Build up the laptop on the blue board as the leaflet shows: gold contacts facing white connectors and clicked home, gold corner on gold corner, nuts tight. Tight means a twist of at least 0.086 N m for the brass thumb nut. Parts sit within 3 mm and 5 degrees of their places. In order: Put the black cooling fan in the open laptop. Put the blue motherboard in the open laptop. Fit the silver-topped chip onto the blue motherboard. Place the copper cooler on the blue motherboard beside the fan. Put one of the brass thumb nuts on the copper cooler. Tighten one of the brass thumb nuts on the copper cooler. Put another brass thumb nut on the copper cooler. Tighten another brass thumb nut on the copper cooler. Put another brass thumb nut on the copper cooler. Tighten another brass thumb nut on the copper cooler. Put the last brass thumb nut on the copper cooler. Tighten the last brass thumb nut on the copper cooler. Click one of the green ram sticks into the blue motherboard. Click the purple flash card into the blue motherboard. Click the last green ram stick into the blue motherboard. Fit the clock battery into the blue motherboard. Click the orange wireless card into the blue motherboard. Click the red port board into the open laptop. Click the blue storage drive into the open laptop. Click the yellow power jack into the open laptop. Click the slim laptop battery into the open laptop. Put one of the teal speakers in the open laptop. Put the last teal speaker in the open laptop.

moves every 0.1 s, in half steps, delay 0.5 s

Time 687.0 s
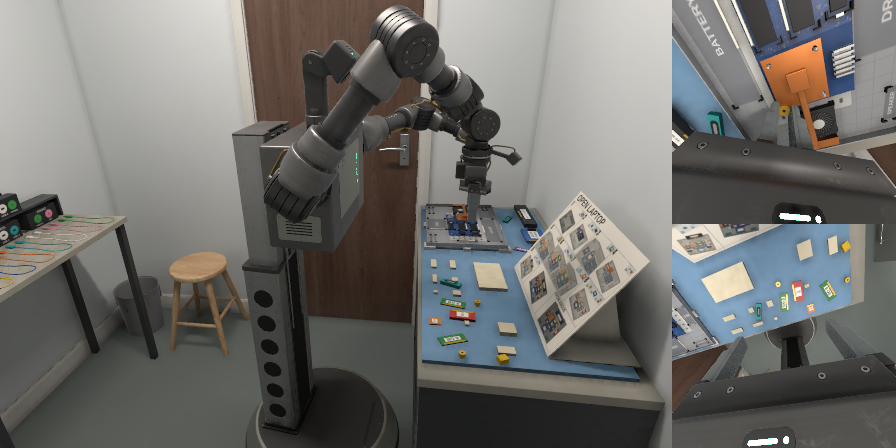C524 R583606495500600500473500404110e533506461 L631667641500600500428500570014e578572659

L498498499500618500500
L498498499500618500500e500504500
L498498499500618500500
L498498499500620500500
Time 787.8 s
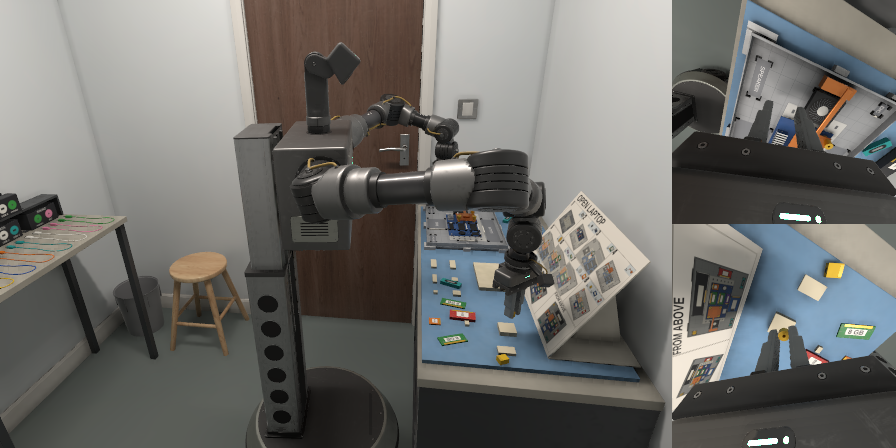C524 R606661470500600500416500446014e574562426 L600663664501600499600499505031e545570680

R500500500 B500500587
B500500589
B500500588
B500500588
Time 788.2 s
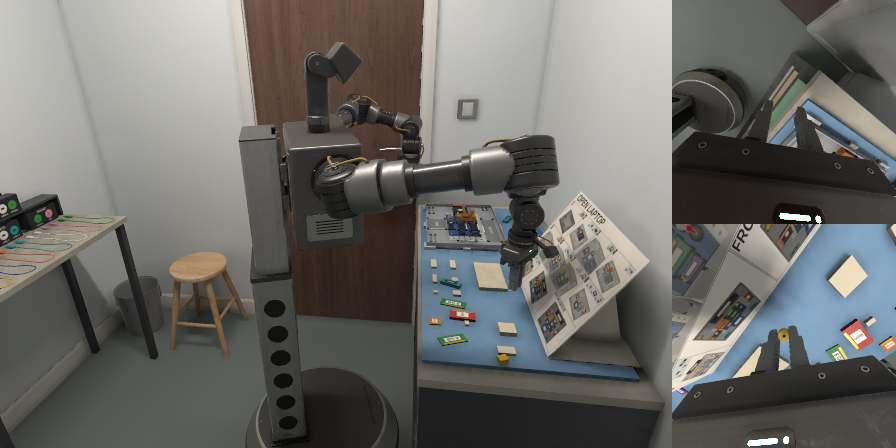C524 R618661501500600500430500429014e596562451 L568663689501600499596499527031e511570692

L498498499 B500500587
B500500584
B500500580
B500500577
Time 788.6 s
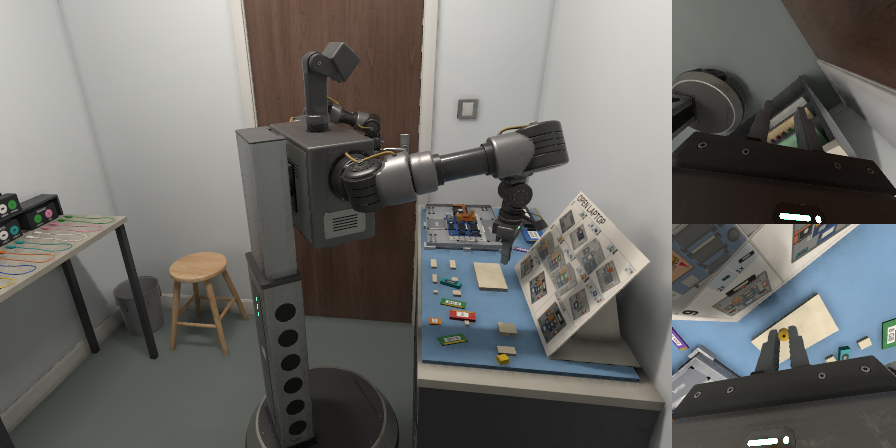C524 R622661533500600500447500415014e610562475 L532663705501600499588499547031e481570696

B500500573
L501500499 B500500568
R500500497 B500500562
B500500556
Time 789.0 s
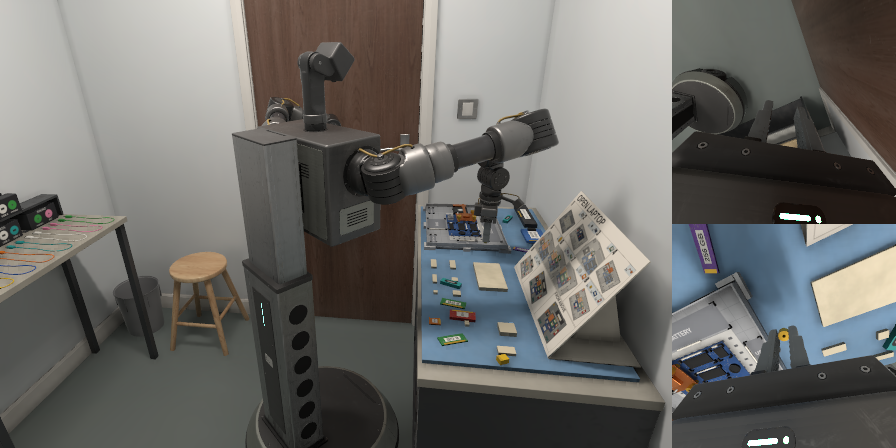C524 R618661569500600500469500405014e621562511 L489663714501600500574499567031e441570692

L502498499 B500500548
L503498501 B500500540
B500500533
R502500499 B500500526
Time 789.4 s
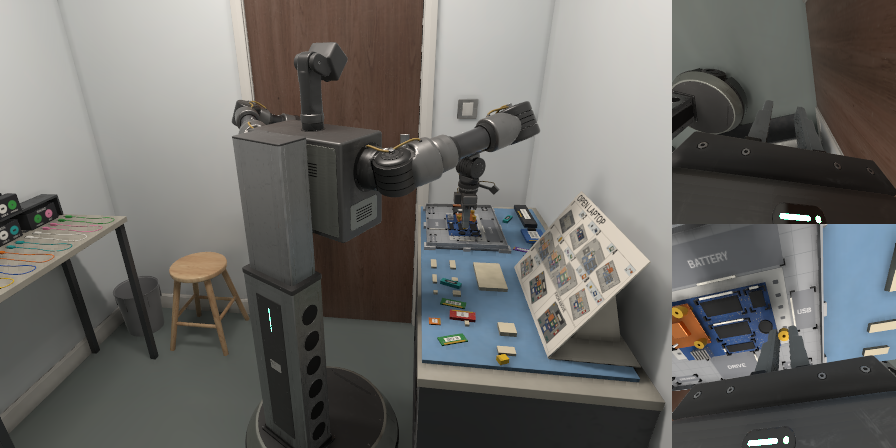C524 R607661600500600500491500400014e622562548 L449663712501600500557499582031e403570678

L502500499 B500500518
R503500496 L504500500 B500500509
hold
hold
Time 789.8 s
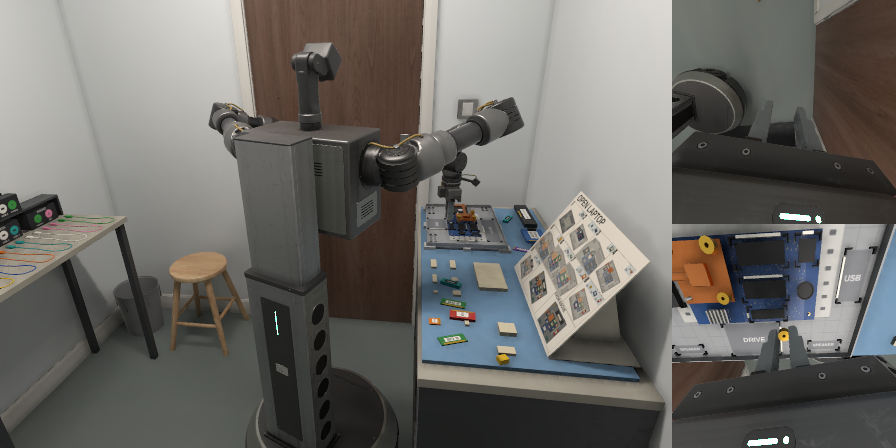C524 R598661615500600500504500400014e620562565 L428663707501600500546499589031e386570668

hold
L497500499
hold
hold
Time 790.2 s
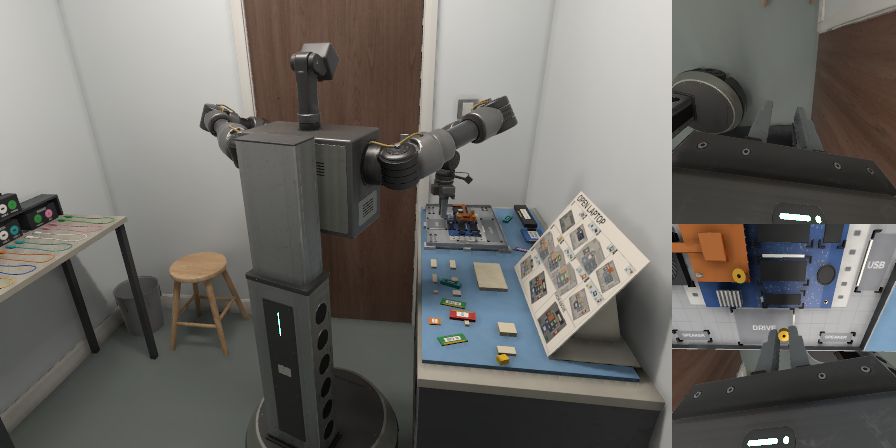C524 R596661619500600500507500400014e619562570 L422663706501600500543499590031e382570665

hold
R503500501
R511498512500502500500
R523498527
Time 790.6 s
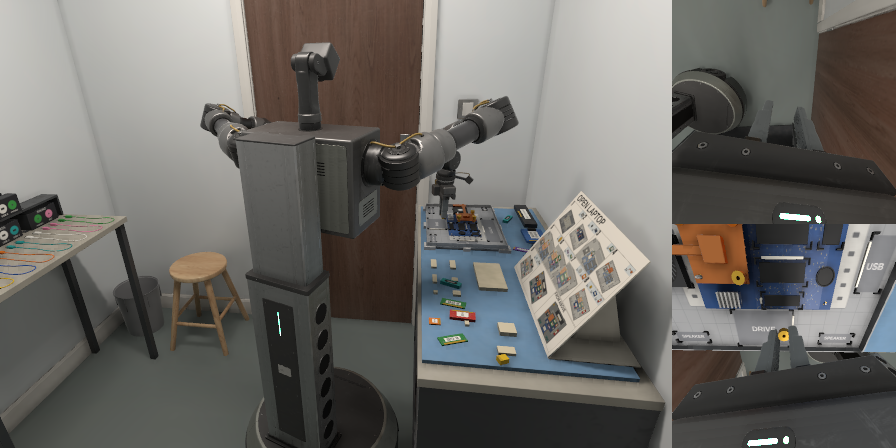C524 R596661619500600500507500400014e619562570 L422663706501600500543499590031e382570665

R540498547500504500500
R553498563500506500500
R564496577500510500500
R568496580500510500500
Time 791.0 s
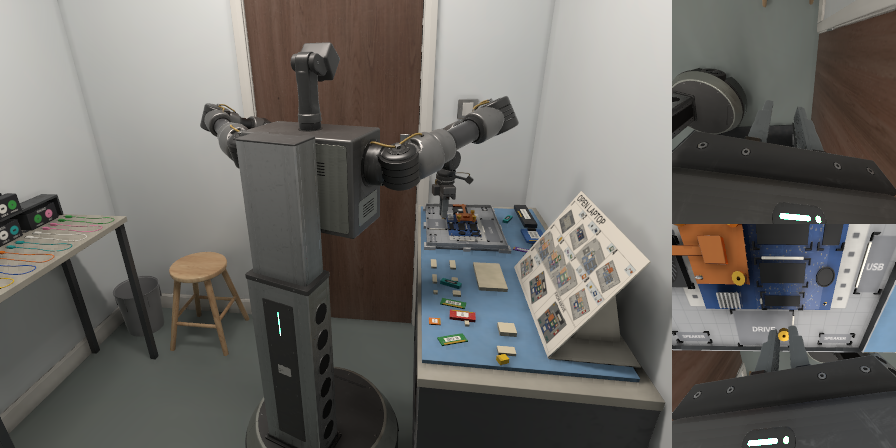C524 R597661619500600500507500400014e619562570 L422663706501600500543499590031e382570665

R561498570502508499500
R547502557501506497500
R532508535
R517512520
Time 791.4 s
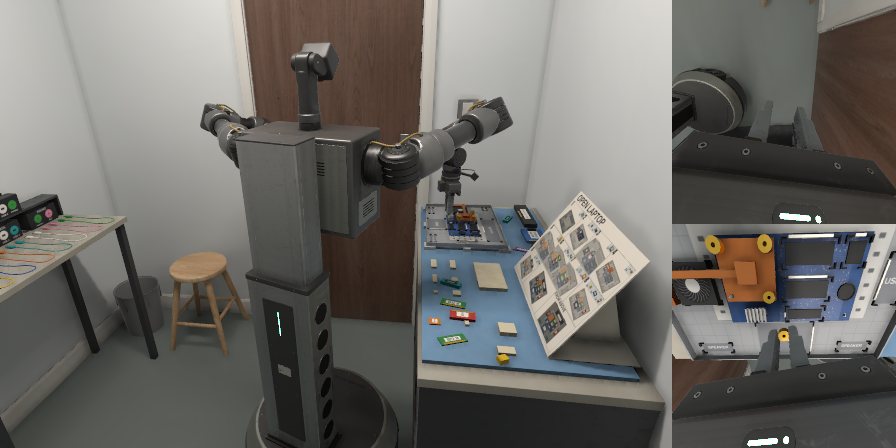C524 R606661631499600500502500400014e615564576 L422663706501600500543499590031e382570665

R508514507
R504510503
R502508499
hold
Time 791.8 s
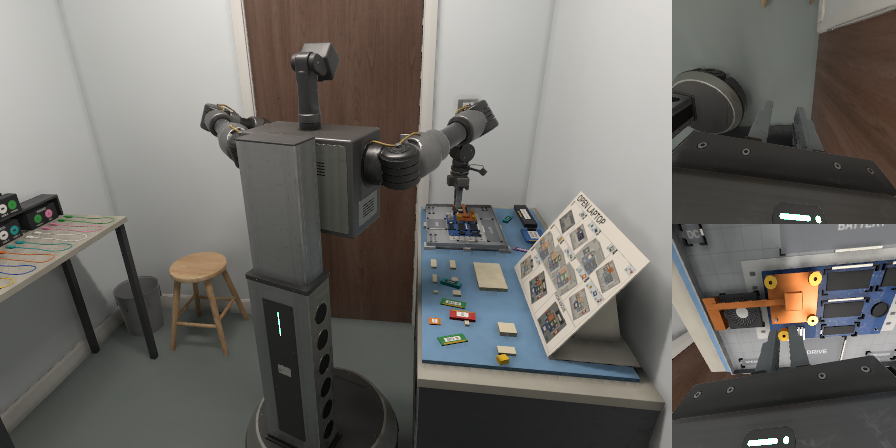C524 R616661643500600500498500400014e608568585 L422663706501600500543499590031e382570665

hold
hold
hold
R497506499
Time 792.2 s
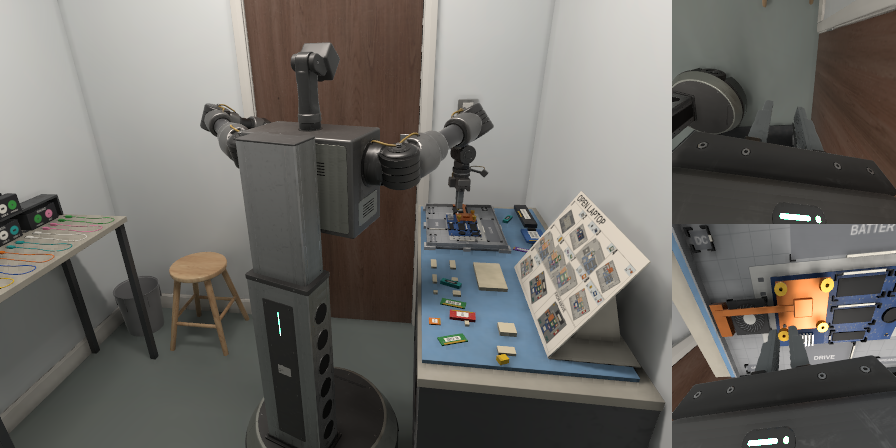C524 R618663644500600500498500400014e607570587 L422663706501600500543499590031e382570665

R497514499
R497518499
R500514500
R500510500
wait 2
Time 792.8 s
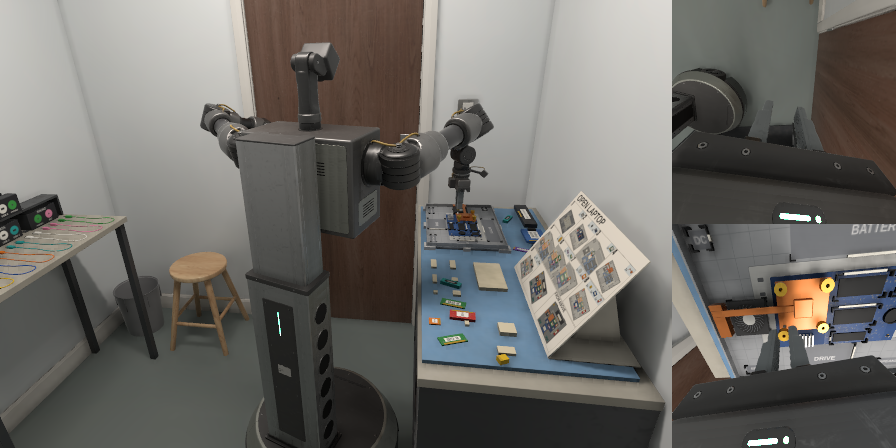C524 R617664643500600500498500400014e607570587 L422663706501600500543499590031e382570665

hold
hold
hold
hold
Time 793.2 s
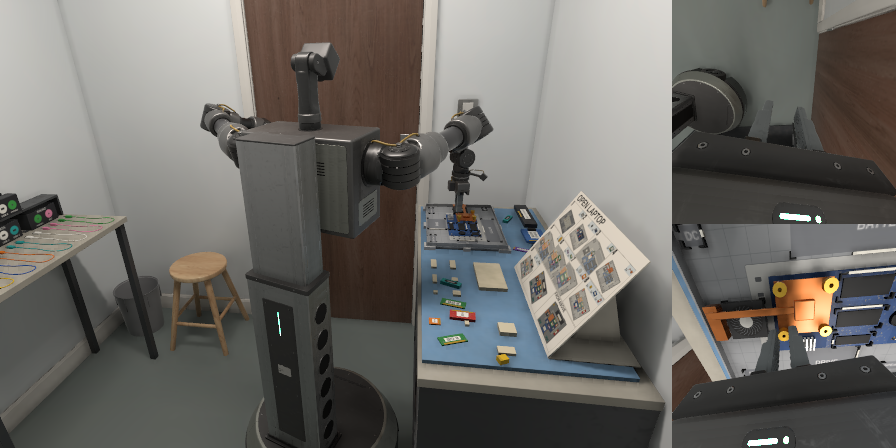C524 R617667644500600500498500400014e607572587 L422663706501600500543499590031e382570665

R499502498501546502496
R499502498501592502500
R499502498501616502500
R499502498498618501500
R499502498498620501500
R499502498500620500500
R499502498500622500500e504512498
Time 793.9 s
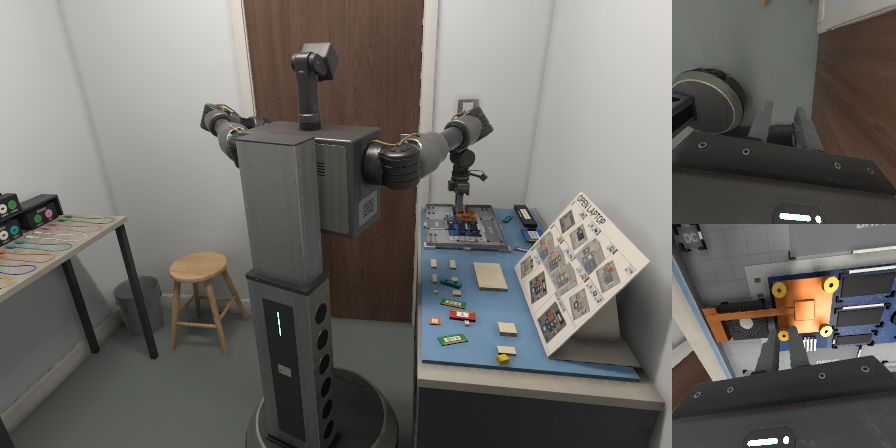C524 R617667644500600500489500401014e607572587 L422663706501600500543499590031e382570665

R499502498501620502500e501502497
R499502498500620500500e500502500
R499502498500622500500e502504499
R499502498500622500500e500500500
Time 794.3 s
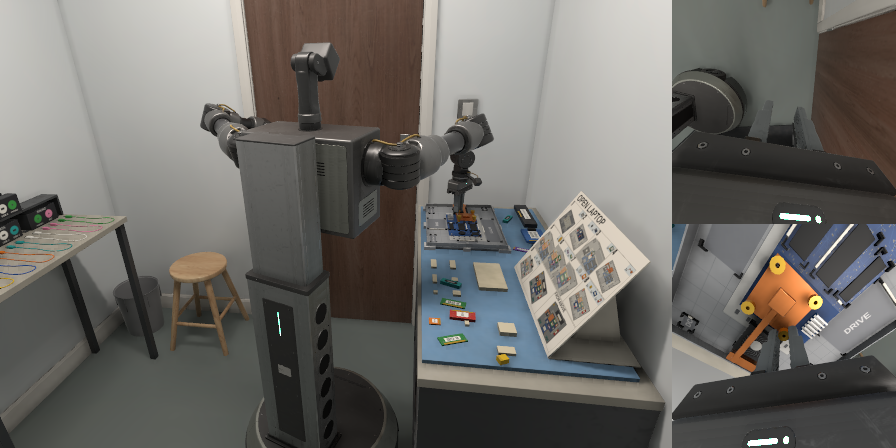C524 R617667644500600500415500447014e609578586 L422663706501600500543499590031e382570665

R499502498501620502500
R499502498501620502500e497500504
R499502498499620503500e497500504 Le497502499
R499502498498618501500e498498505
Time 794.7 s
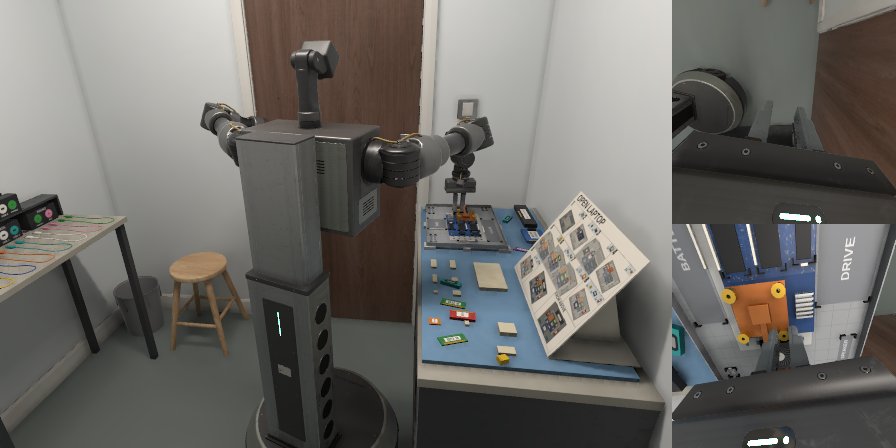C524 R617667644500600501403500526014e609579586 L422663706501600500543499590031e382571665

R499502498500618500500e499504498
R499502498500620500500e499498498
R499502498500620500500
R499502498498620501500e498502505
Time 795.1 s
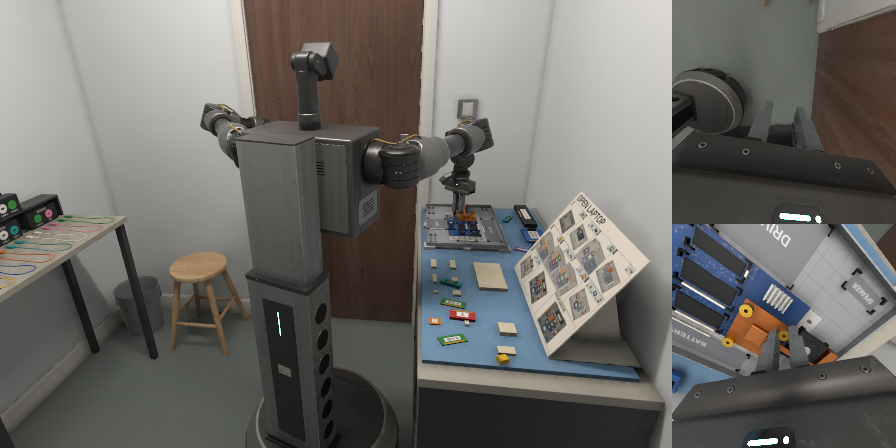C524 R617667644500600501453500588014e609578586 L422663706501600500543499590031e383569666

R499502498499620503500e499496503
R499502498501618502500e499494498
R499502498500618500500 Le500498500
R499502498500620500500e500502500
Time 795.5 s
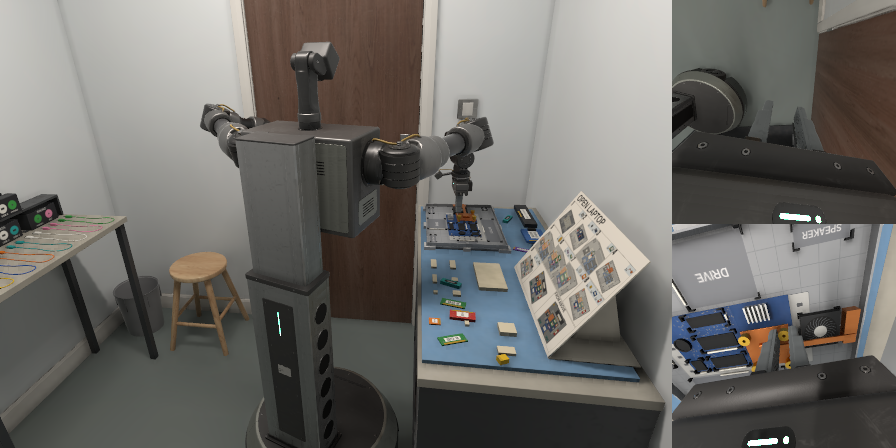C524 R617667644501600500532499595014e609579586 L422663706501600500543499590031e382571665

R499502498498620501500e500500504
R499502498501620502500
R499502498501620502500e500504500
R499502498501618502500 Le500498500
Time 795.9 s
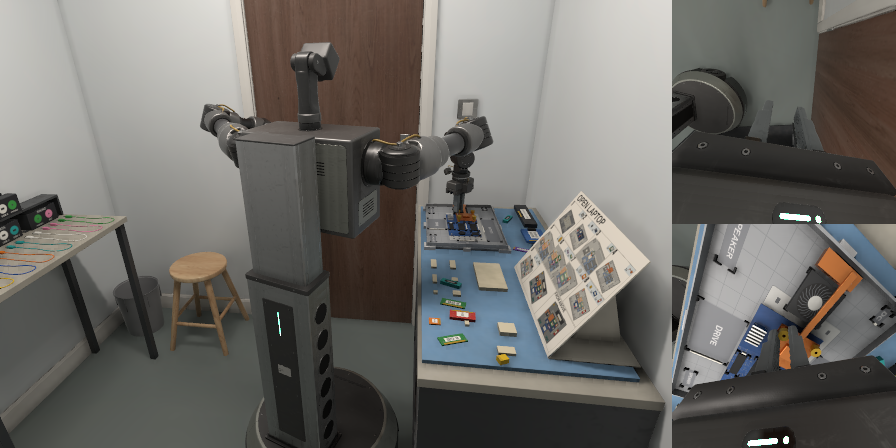C524 R617667644500600500591500541014e608579586 L422663706501600500543499590031e382571665

R499502498498610501500e497510504
R499502498498574501500
R499502498498532501500
hold
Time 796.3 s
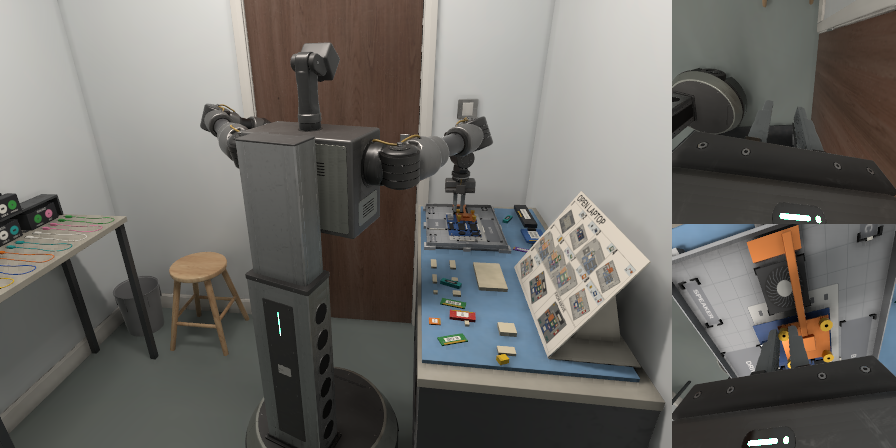C524 R617667644500600500592500461014e609579586 L422663706501600500543499590031e382570665

hold
R499502498500500500500
hold
hold
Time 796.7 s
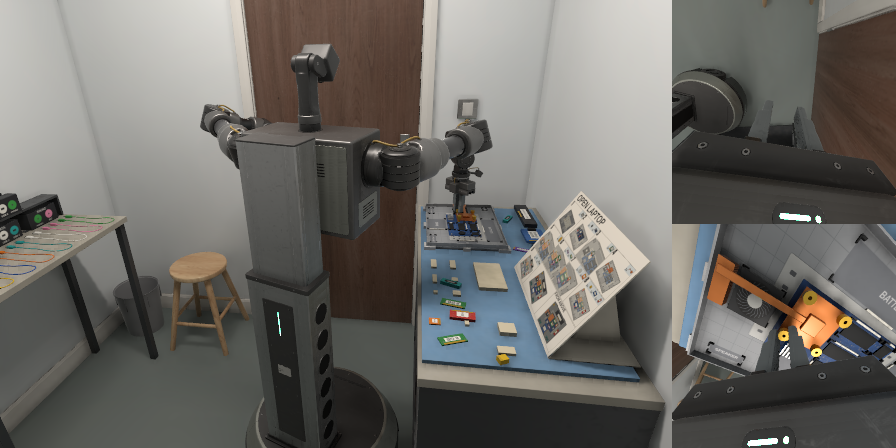C524 R617667644500600500552500415014e609581586 L422663706501600500543499590031e382571665

hold
R500500500500500500500
hold
hold
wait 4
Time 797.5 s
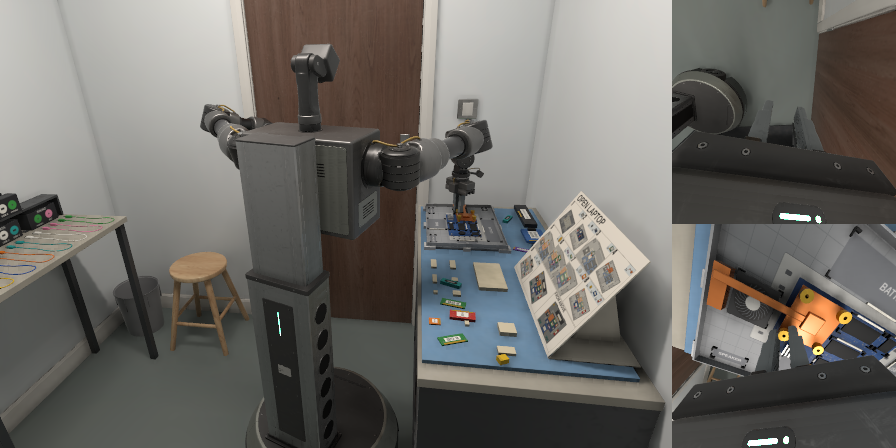C524 R617667644500600500551500414014e609581586 L422663706501600500543499590031e382571665

hold
R500500500500454500510
R499500498500410500508
R499500498500384500500
R500500500500382500500e496472502
R500498500500382500500
R500498500500384500500
R500498500500384500500
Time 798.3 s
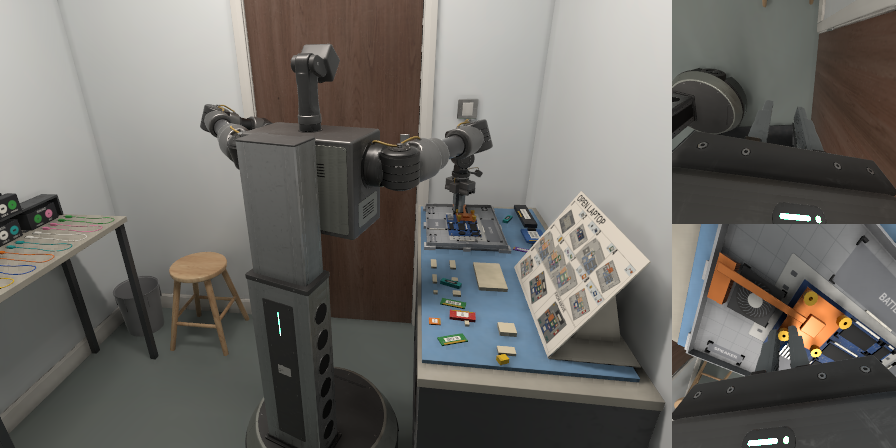C524 R617667644500600500573500432015e609580586 L422663706501600500543499590031e382571665

R502500499500384500500e498494501
R502498499500384500500e500500500
R501500497500384500500e500504500
R500500500500382500500
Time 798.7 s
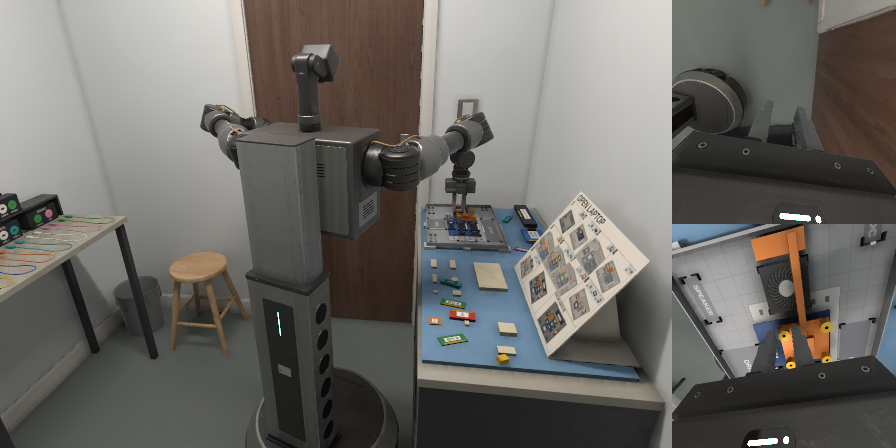C524 R617667643500600500600500506022e608575586 L422663706501600500543499590031e382571665

R500500500500384500500e500498500
R500498500500382500500e500500500
R500500500500382500500e502504499
R500500500502384499500e500504500
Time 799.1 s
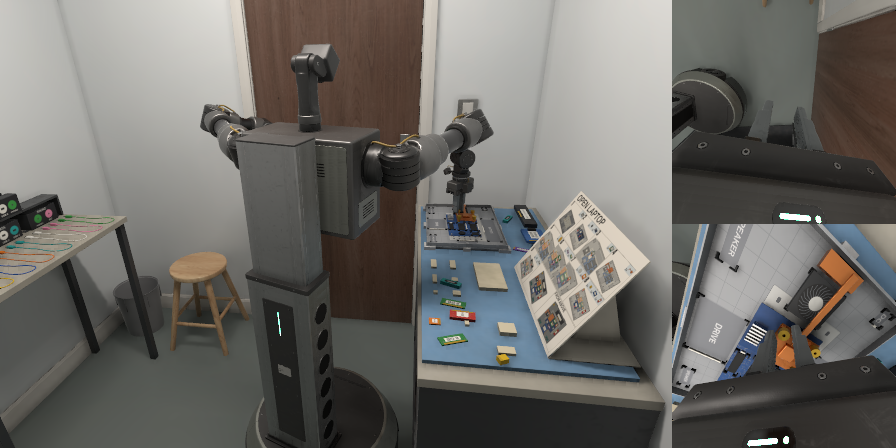C524 R617667643500600500573500569022e607574587 L422663706501600500543499590031e382571665

R500500500502384499500
R501500497500384500500e500500500
R500500500500382500500e500502500
R498500501500382500500e502506499
